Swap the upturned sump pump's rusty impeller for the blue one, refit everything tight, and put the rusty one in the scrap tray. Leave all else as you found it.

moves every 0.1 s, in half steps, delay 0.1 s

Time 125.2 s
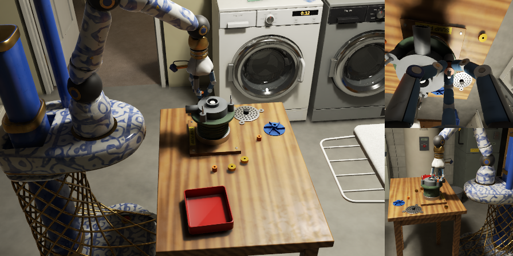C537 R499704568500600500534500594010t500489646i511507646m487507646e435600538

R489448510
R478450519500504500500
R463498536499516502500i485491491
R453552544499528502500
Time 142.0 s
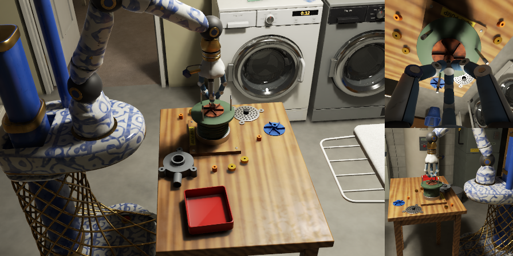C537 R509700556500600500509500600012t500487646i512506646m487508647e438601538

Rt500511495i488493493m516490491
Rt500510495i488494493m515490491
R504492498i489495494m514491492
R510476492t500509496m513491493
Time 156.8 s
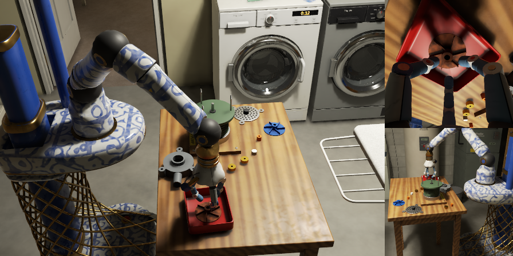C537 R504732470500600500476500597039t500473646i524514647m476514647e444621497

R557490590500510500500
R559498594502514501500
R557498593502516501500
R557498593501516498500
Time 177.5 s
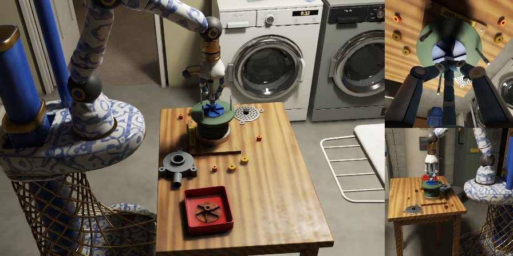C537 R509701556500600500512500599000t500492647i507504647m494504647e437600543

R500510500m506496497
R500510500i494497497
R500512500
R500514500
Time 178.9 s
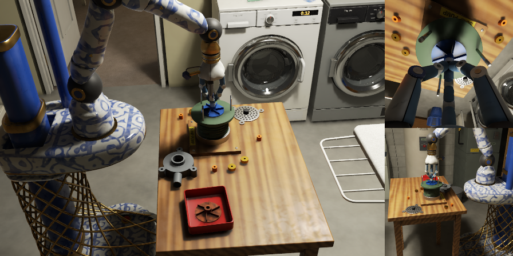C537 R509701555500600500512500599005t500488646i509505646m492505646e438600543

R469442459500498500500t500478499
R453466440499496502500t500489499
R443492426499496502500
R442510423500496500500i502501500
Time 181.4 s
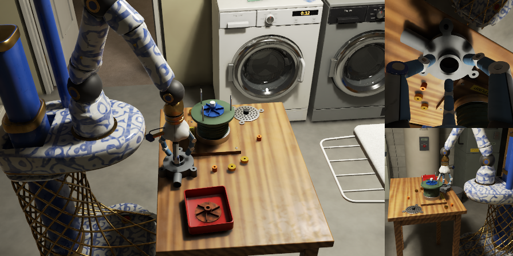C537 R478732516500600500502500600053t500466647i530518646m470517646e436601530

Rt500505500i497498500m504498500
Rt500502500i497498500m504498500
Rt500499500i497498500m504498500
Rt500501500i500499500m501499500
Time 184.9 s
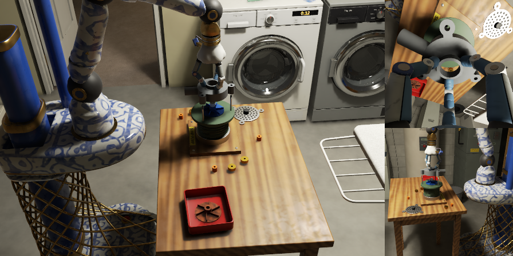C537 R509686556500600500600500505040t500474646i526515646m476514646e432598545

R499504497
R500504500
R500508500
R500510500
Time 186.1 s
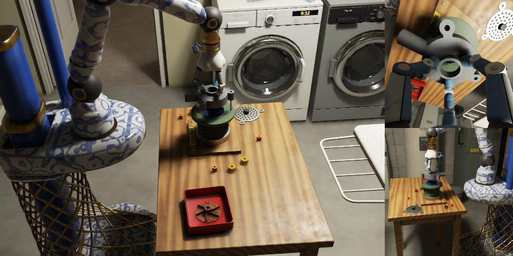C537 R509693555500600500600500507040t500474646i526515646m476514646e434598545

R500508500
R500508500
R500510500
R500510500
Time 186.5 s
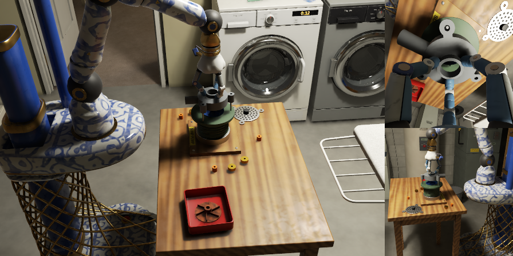C537 R509695555500600500600500506040t500474646i526516646m477515646e435599545

R500510500
R498510499
R500510500
R500510500
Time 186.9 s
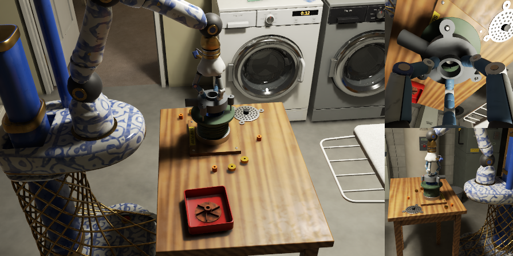C537 R509698555500600500600500507040t500474646i526516646m477515646e436599545

R500510500
R500510500
R500510500
R500510500
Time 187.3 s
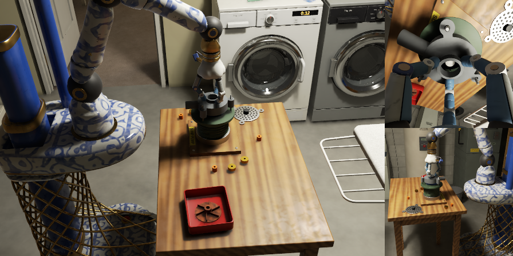C537 R509700555500600500600500507040t500474646i526516646m477515646e437600545

R500510500
R500510500
R500510500
R500510500
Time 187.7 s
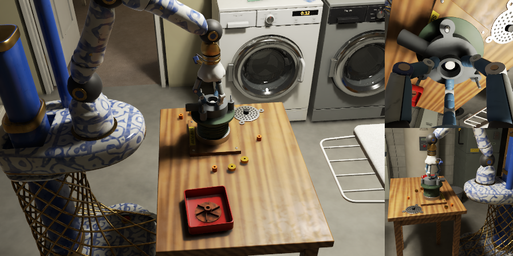C537 R509703555500600500600500507040t500474646i526516646m477515646e438600545

R500508500
R500508500
R500510500
R500498500
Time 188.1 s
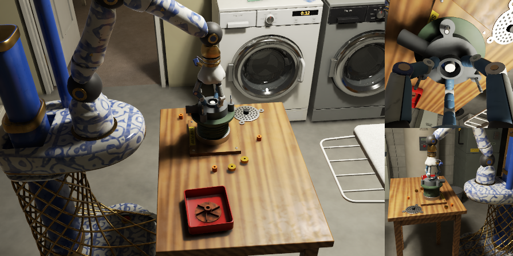C537 R509705555500600500600500507040t500474646i526516646m477515646e439601545

hold
R500500500t500514494i477490490m522491490
hold
hold
hold
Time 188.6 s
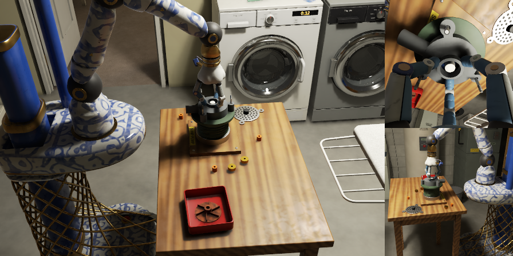C537 R509705555500600500600500507040t500474646i526516646m476515646e439601545

R500498500t500512495i480491492m519493492
Rt500505498i491496497m508497497
Rt500499500i501500500m500500501
R500498500t500499500i501500500m499500500
Rt500498500i501501500m499501500
R500496500t500498500i501501500m499501500
R500480500t500495500i503502500m497502500
R499460494t500492500i506503500m494503500
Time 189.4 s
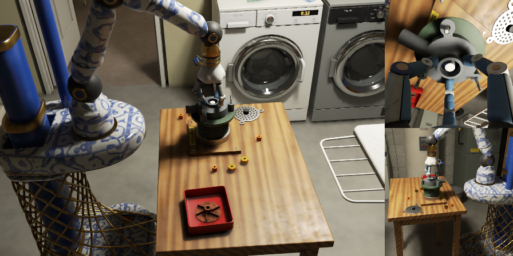C537 R509703555500600500600500507046t500471646i528518646m474516647e439600545

R499442476i505502500m495502500
R501440453500498500500i502500500m496501500
R501474427500496500500
R501516408500496500500
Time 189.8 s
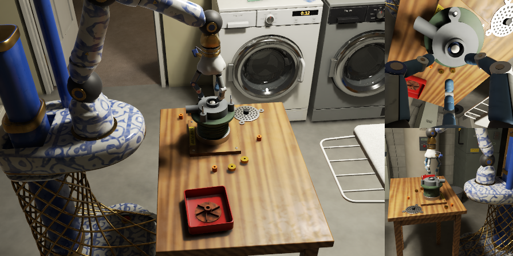C537 R509692548501600500600499508058t500464646i533519646m469519647e433598544

R502546404499494502500
R502560411
R501572420498496499500
R499578426499494497500
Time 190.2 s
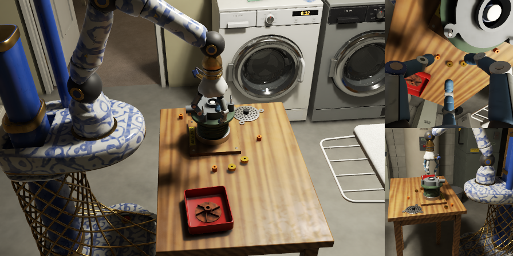C537 R509703528500600500599500511058t500464646i532519646m468519647e437600538

R498584435500494500500
R501588446500496500500
R502586459498496499500
R501574472
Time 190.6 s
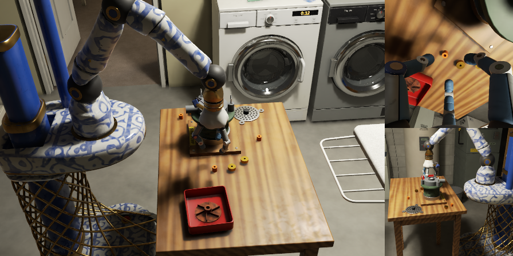C537 R509722514499600501599501515058t500464646i532519646m468519647e446606530

R500556486
R499538494
R498518499
hold
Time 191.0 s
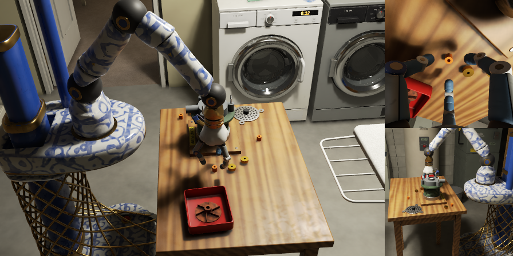C537 R508733511500600500599500516058t500464646i532519646m468519647e453612526

hold
hold
hold
R500510500t500502500i498499500m502498500
R500522500t500504500i496498500m504497500
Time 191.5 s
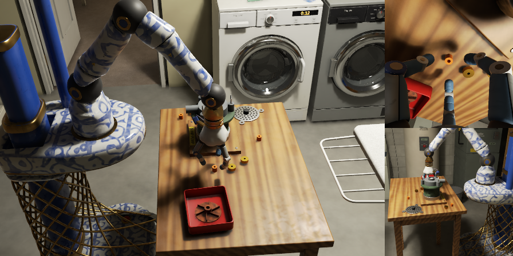C537 R508734511500600500599500516058t500464646i532519646m468519647e454612526

R500528500
R500530500t500504500i496498500m504498500
R500524500t500504500i496497500m504498500
R500516500m504498500
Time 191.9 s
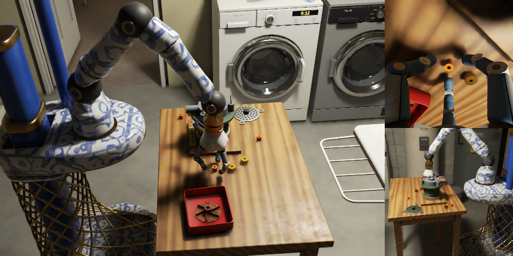C537 R508740511500600500599500516048t500468646i528517646m472516647e457614525

Rt500504500i496498500m504498500
Rt500504500i496498500m504498500
Ri496498500m504498500
Rt500504500i496498500m504498500
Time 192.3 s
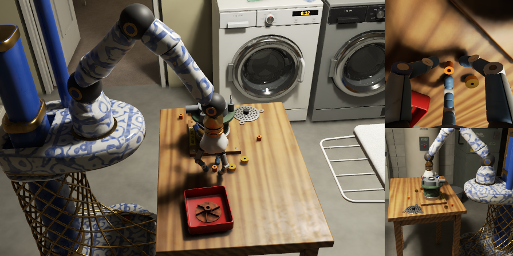C537 R508741511500600500599500516038t500473646i524514646m477513647e458616525

Ri496498500m504498500
Rt500504500i496498500m504497500
Rt500504501i496497500m504497500
Ri496497500m504497500
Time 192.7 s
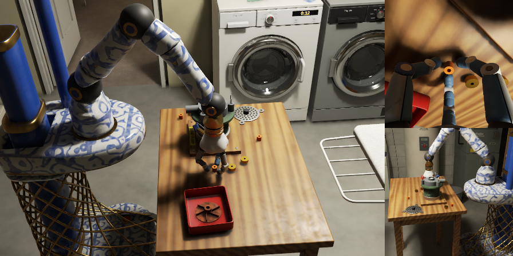C537 R508741511500600500599500516028t500477646i519512646m481511647e458615525

Rt500504500i496497500m505498500
Rt500505500i496498500m505498500
Rt500505500i496498500m505498500
Rt500505500i496498500m505497500
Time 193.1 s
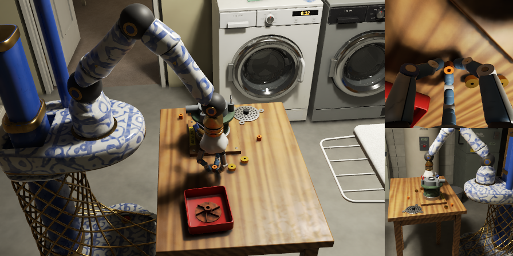C537 R508741511500600500599500516017t500482647i515509647m487508647e458615525

Rt500505500i496498500m505497500
Rt500503499i497498499m503498498
Rt500508496i490494494m510494493
Rt500513492i483490489m517490488
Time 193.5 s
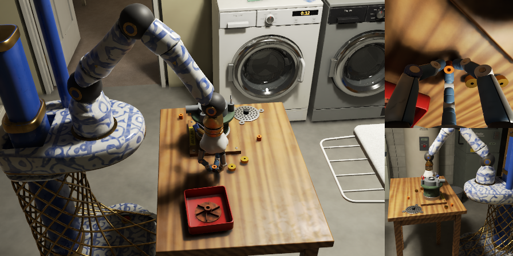C537 R508741511500600500599500516013t500485647i513508647m489507647e458615525

Rt500515491i481489487m519489487
R500498500i482490489m517489489
R500482500t500514493
R499460502i483490489
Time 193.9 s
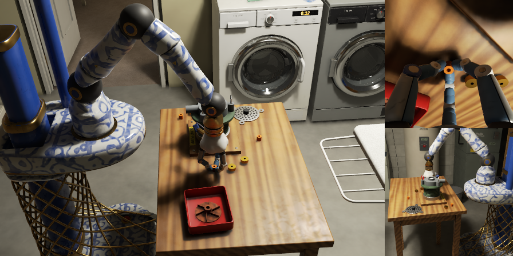C537 R508741511500600500599500516010t500486646i512507646m490507646e458615525

R497432508
R496412514
R492402523
R489402536
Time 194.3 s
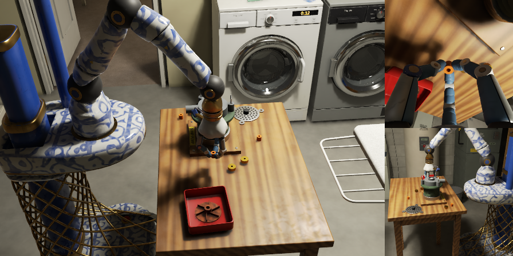C537 R508725514500600500599500516010t500486646i512507646m491507646e450609528

R486406548
R485412557
R483418565
R481426571m515488489
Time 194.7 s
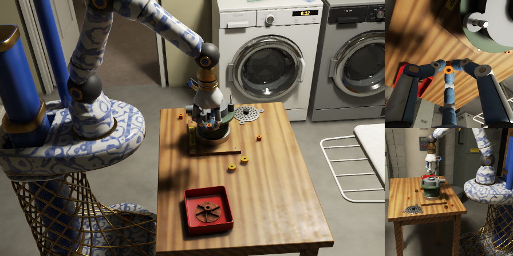C537 R505704525501600500599499516010t500486646i512507646m491507646e437600536

R479440570
R482454562
R489468547
R492482531
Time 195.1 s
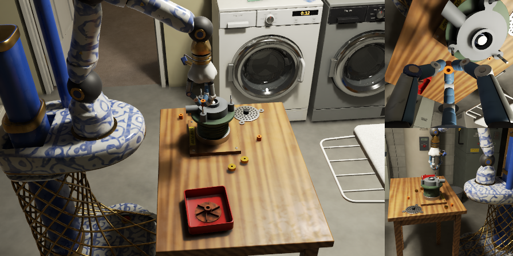C537 R501692539501600500599500516010t500486646i512507646m490506646e427596543

R497492517
hold
R500500500500498500500
hold
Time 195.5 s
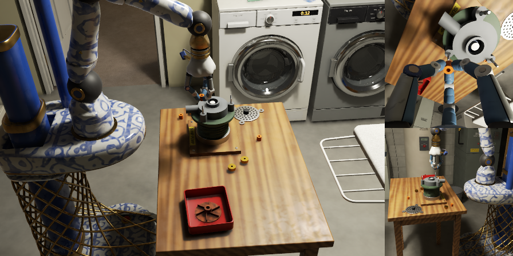C537 R501690542500600500599500516010t500486646i512507646m490506646e425596544

hold
R501504498
R502508497
R502510497
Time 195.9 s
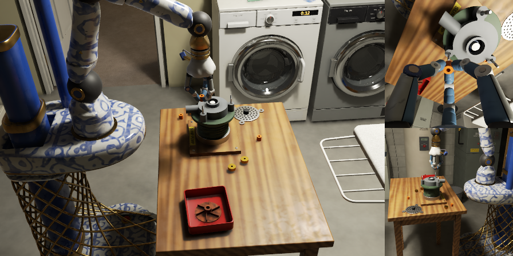C537 R501691542500600500599500517010t500486646i512507646m490506646e425596544

R501510498
R500510500
R500510500t500515492i484490490m515488490
R500512500
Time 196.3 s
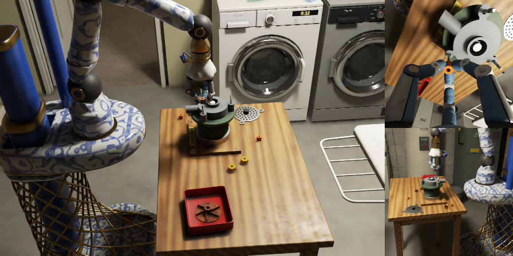C537 R501693542500600500599500517010t500486646i512507646m490506646e426596543

R500512500
R500510500
R500510500
R500510500
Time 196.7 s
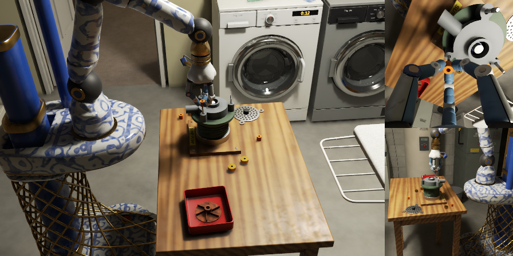C537 R501696542500600500599500517010t500486646i512507646m490506646e427596543

R500510500
R500512500
R500512500
R500510500
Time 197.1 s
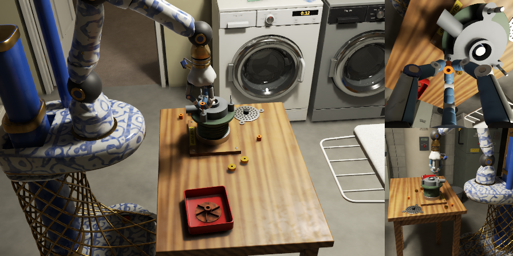C537 R501698542500600500599500517010t500486646i512507646m490506646e428597543

R500510500
R501510498m514487490
R501510498
R498510499
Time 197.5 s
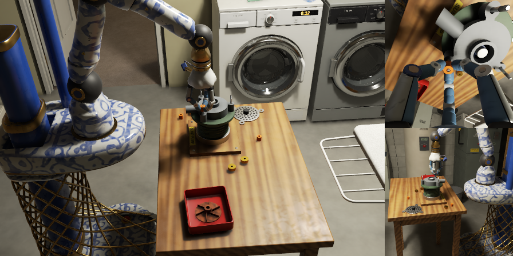C537 R501701542500600500599500517010t500486646i512507646m490506646e430597543

R498512499
R500512500
R500510500
R500510500
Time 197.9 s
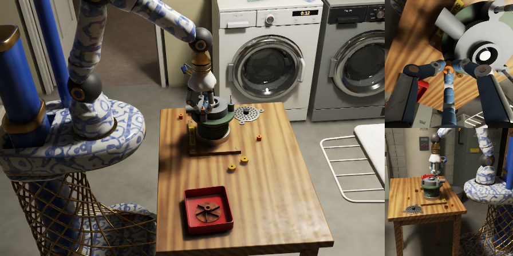C537 R501703542500600500599500517010t500486646i512507646m490506646e431598542

R500510500
R500510500
R500498500
R500498500
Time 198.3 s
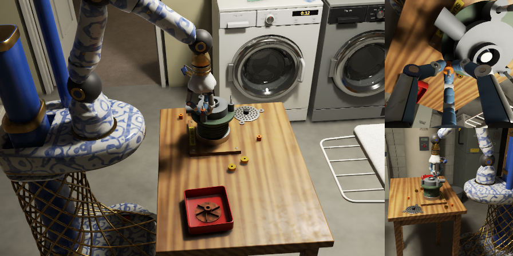C537 R501704542500600500599500517010t500486646i511507645m490506646e432598542

hold
hold
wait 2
R500498500t500508496i492494495m508493495
Rt500501500i499500500m501500500
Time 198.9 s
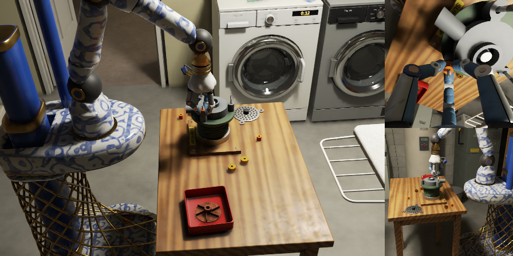C537 R501704542500600500599500517010t500486646i511507645m490506646e431598542

Rt500499500i501501500m499500500
Rt500499500i501501500m499501500
Rt500498499i501501499m498500499
R500496500t500498499i502501499m498501499
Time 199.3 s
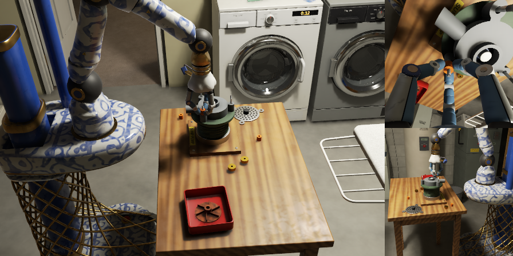C537 R501704542500600500599500517015t500484647i513508646m488507647e431598542

R500480500t500491500i508504500m490505500
R503462499i507504501m491505501
R515442502t500494501i506503501
R532432506500502500500
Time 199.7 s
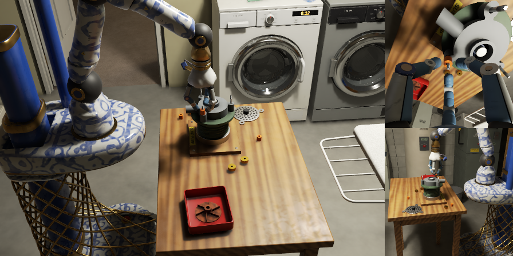C537 R501698542500600500599500517030t500476646i520511646m480511646e429597543

R562458511
R589492516502504501500
R601522519
R595540518500504500500
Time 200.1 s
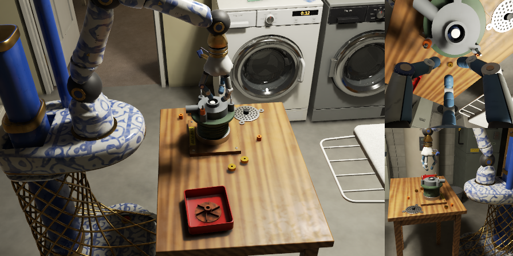C537 R517691545500600500599500514033t500475647i521512646m479512647e437600542

R588552518499506497500
R585564516499506497500
R577572513501506498500
R570580513501504498500
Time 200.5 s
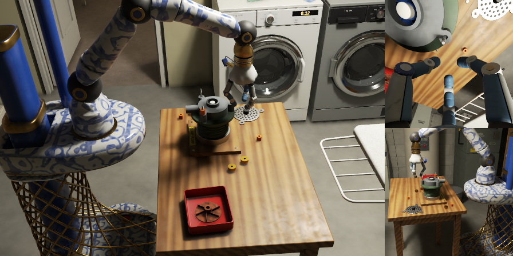C537 R536703548499600500599501511033t500475647i521512646m478512647e457612542

R559588511499504497500
R548592509499504497500
R535586505501504498500
R519576503
